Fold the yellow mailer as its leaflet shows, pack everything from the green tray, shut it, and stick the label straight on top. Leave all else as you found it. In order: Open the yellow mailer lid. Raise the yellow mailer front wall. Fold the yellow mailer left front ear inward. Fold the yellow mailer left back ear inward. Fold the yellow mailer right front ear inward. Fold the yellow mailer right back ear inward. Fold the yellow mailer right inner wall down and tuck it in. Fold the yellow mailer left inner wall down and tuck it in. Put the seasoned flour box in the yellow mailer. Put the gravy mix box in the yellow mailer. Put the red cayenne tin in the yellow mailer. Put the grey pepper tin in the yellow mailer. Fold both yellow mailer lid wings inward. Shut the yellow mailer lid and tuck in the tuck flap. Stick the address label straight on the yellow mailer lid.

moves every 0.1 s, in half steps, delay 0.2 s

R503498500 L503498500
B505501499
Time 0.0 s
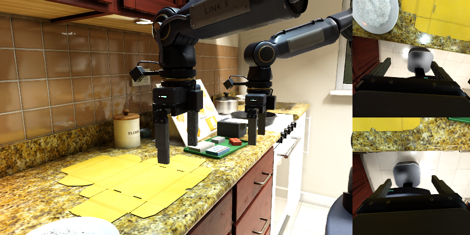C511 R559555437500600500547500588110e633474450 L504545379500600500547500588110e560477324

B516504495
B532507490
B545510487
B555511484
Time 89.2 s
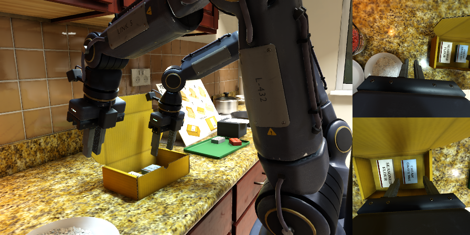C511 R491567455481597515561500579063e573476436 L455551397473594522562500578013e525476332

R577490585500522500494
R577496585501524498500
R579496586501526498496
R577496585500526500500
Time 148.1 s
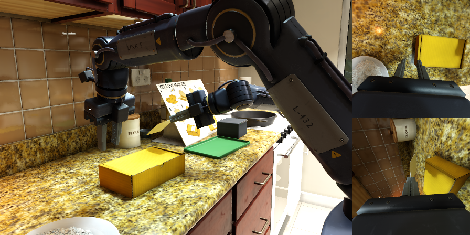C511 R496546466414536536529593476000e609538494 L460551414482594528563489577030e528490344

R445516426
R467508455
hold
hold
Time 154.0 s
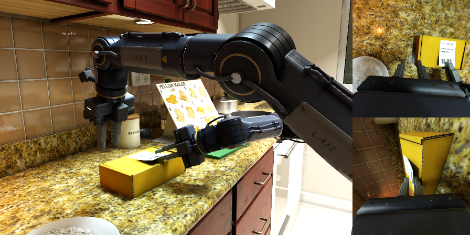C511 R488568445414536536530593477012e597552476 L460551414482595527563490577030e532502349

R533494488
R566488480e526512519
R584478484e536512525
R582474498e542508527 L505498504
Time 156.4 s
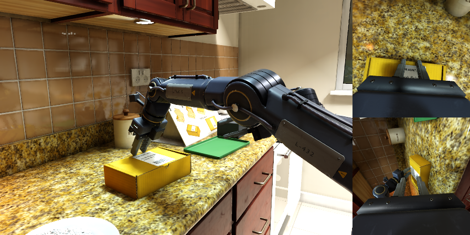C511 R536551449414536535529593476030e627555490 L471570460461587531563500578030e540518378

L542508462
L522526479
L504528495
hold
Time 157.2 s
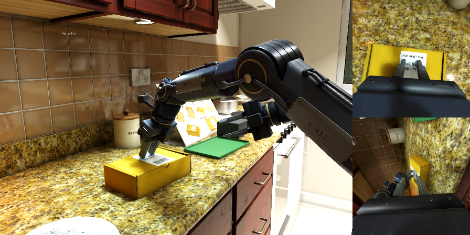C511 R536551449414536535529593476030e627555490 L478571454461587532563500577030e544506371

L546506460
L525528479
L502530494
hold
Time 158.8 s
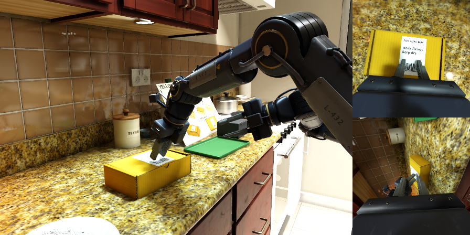C511 R536551449414536535529593476030e627555490 L488570447461586532563500577030e550495364

L501506498
L501506498
L501506498
hold
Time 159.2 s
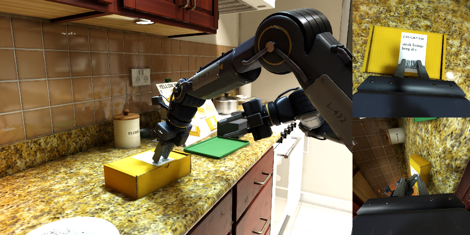C511 R536551449414536535529593476030e627555490 L489571446461586532563500577030e550494364

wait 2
L500508497
L500510497
hold
L500508497
L500498497
L496486502
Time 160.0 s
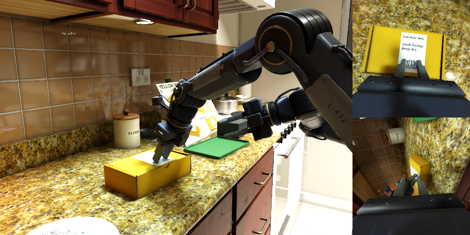C511 R536551449414536535529593476030e627555490 L489571446461586532563500577030e550494364

L472484521
L451490540
L459502534
L484506513
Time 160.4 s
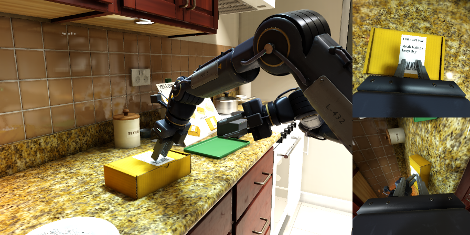C511 R536551449414536535529593476030e627555490 L487569448461586532563500577030e549496365

L501502498
L503504497
L501504498
L501506498
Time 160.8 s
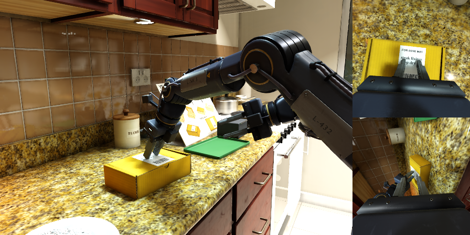C511 R536551449414536535529593476030e627555490 L482571452461587532563500577030e546502369

L500508497
L500510497
hold
L500508497
L500498497
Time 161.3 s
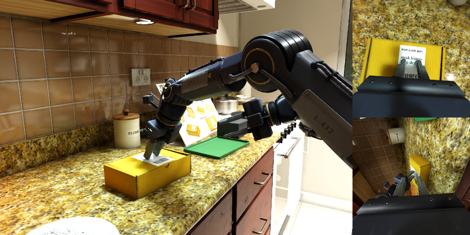C511 R536551449414536535529593476030e627555490 L482571452461586532563500577030e546502369

L496486502
L474484522
L454490540
L462504531
L484506510
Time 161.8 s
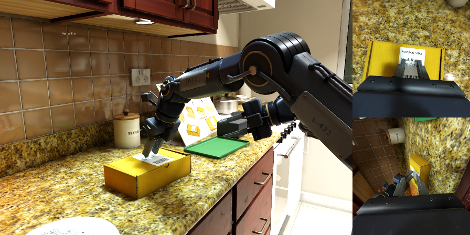C511 R536551449414536535529593476030e627555490 L480569454461586532563500577030e545504371

L501504498
L503506497
L500506497
L500506497
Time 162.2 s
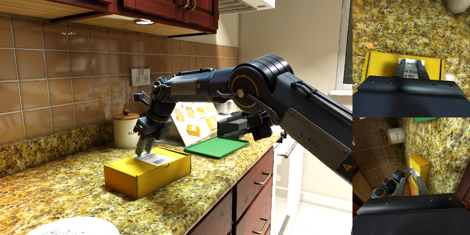C511 R536551449414536535529593476030e627555490 L475570458461587532563500577030e542512375

L500508497
L500510497
L500512497
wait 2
L501472493498500499500
L503438484497500497500
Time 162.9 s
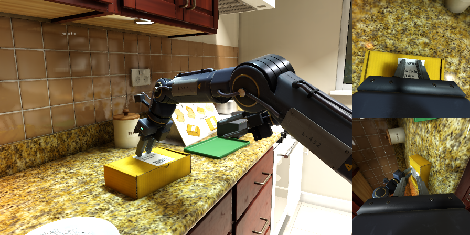C511 R536551449414536535529593476030e627555490 L475571458461586532563500577030e542512375

L506418461498502499500
L512434432498502496506
L510452412
L510468407498500496512
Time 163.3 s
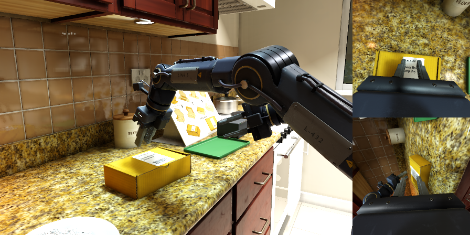C511 R536551449414536535529593476030e627555490 L476560453462587531564500577030e543508373

L508472405497502497500
L511470402495502496513
L511470405
L510470404497500497506
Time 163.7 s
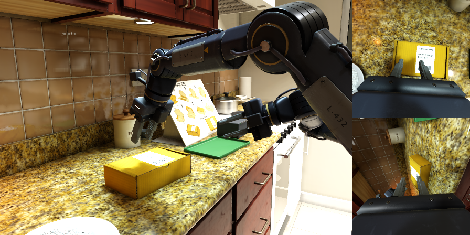C511 R536551449414536535529593476030e627555490 L477553435464588530565500576047e545493356

L510470404498500496500
L511470408497502495506
L511470405
L509472411497502497500
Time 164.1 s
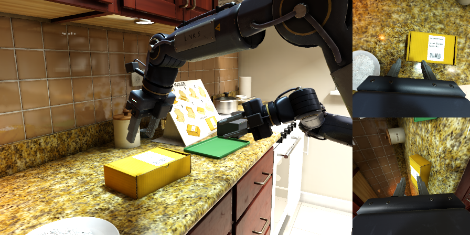C511 R536551449414536535529593476030e627555490 L480547415466590529565500576059e549485341

L507482441
hold
hold
L500500500
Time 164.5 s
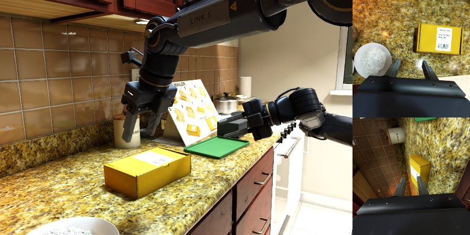C511 R536551449414536535529593476030e627555490 L481542401468590528566500575060e554480328

hold
hold
hold
hold
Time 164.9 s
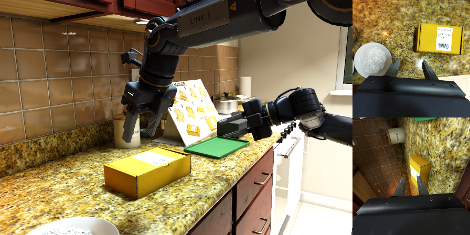C511 R536551449414536535529593476030e627555490 L481543401468591528566500575060e554480328

hold
hold
hold
hold
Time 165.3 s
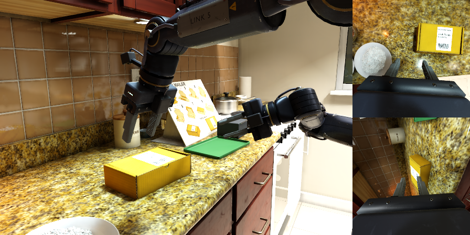C511 R536551449414536535529593476030e627555490 L481543401468591528566500575060e554480328

hold
hold
hold
hold
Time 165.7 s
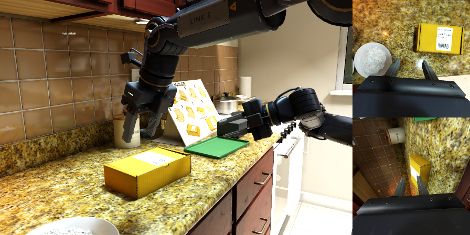C511 R536551449414536535529593476030e627555490 L481543401468591528566500575060e554480328

done
